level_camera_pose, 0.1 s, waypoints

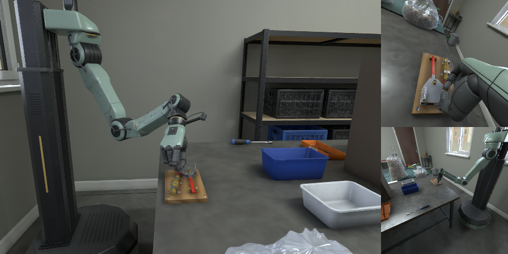R -32 331 778, 13 99 -8, -31 -4 -95, 0, tips 22 44 128, 25 68 130, 8 54 75, -13 52 67. Base. Camera 361, 0 22 98, 100 -1 0
R492583444513599492469496405000t500500500i500500500m500500500r500500500 B500500500

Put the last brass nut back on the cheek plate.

R492583445512599492443500418001t501507497i501493497m500499501
